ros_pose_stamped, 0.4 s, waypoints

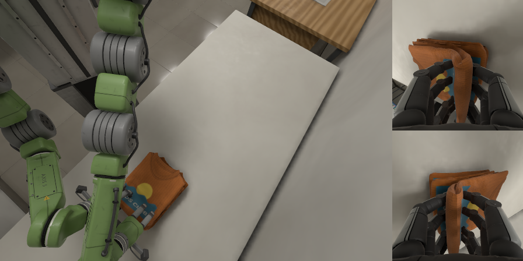R 398 -72 901, -9 45 -89, -35 82 45, 14, tips 18 -16 146, 18 14 146, -18 14 146, -18 -15 146. L 494 -35 900, -23 40 -89, 27 -85 -45, 17, tips 19 18 146, 18 -15 146, -18 -15 146, -18 17 147. Base. Camera 519 99 1622, -28 24 -93, 49 87 8
right_pose: {position: {x: 0.3985, y: -0.0715, z: 0.9005}, orientation: {x: 0.185, y: -0.954, z: -0.236, w: 0.003}}
right_gripper: {position: 0.0141}
right_thumb: {thumb_x: 0.0184, thumb_y: -0.0159, thumb_z: 0.1465}
right_index: {index_x: 0.0184, index_y: 0.0142, index_z: 0.1459}
right_middle: {middle_x: -0.0184, middle_y: 0.0139, middle_z: 0.1464}
right_ring: {ring_x: -0.0184, ring_y: -0.0147, ring_z: 0.1462}
left_pose: {position: {x: 0.4939, y: -0.0353, z: 0.9005}, orientation: {x: -0.958, y: -0.161, z: 0.081, w: 0.223}}
left_gripper: {position: 0.0165}
left_thumb: {thumb_x: 0.0188, thumb_y: 0.0177, thumb_z: 0.1464}
left_index: {index_x: 0.0184, index_y: -0.0148, index_z: 0.1461}
left_middle: {middle_x: -0.0184, middle_y: -0.0154, middle_z: 0.1461}
left_ring: {ring_x: -0.0184, ring_y: 0.0165, ring_z: 0.1466}
base: {forward: 0.0000, left: 0.0000, turn_left: 0.000}

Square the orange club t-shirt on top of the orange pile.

right_pose: {position: {x: 0.3991, y: -0.0724, z: 0.9034}, orientation: {x: 0.186, y: -0.957, z: -0.223, w: 0.000}}
right_gripper: {position: 0.0287}
right_thumb: {thumb_x: 0.0184, thumb_y: -0.0249, thumb_z: 0.1475}
right_index: {index_x: 0.0184, index_y: 0.0247, index_z: 0.1469}
right_middle: {middle_x: -0.0184, middle_y: 0.0239, middle_z: 0.1474}
right_ring: {ring_x: -0.0184, ring_y: -0.0243, ring_z: 0.1472}
left_pose: {position: {x: 0.4953, y: -0.0363, z: 0.9030}, orientation: {x: -0.961, y: -0.163, z: 0.078, w: 0.210}}
left_gripper: {position: 0.0300}
left_thumb: {thumb_x: 0.0188, thumb_y: 0.0257, thumb_z: 0.1474}
left_index: {index_x: 0.0184, index_y: -0.0248, index_z: 0.1470}
left_middle: {middle_x: -0.0184, middle_y: -0.0250, middle_z: 0.1471}
left_ring: {ring_x: -0.0184, ring_y: 0.0255, ring_z: 0.1476}
base: {forward: 0.0000, left: -0.0002, turn_left: 0.000}
